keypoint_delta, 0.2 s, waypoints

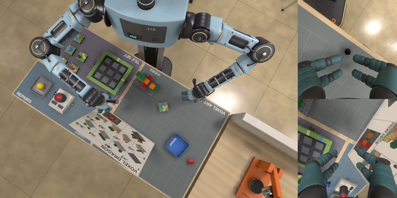R -248 958 122, 0 100 0, -7 0 -100, 46, tips 19 -31 131, 19 31 131, -19 31 131, -19 -31 131. L 265 1096 182, 0 100 1, 100 0 4, 20, tips 19 18 109, 19 -18 109, -19 -18 109, -19 18 109. Base. Camera 1115, -1 99 15, 100 1 0

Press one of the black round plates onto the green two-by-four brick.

R499500501502501493501500502i500500500m500499500r500500500 L501502500504500500495501499t500500500i500499500m500499500r500501500 B500500500
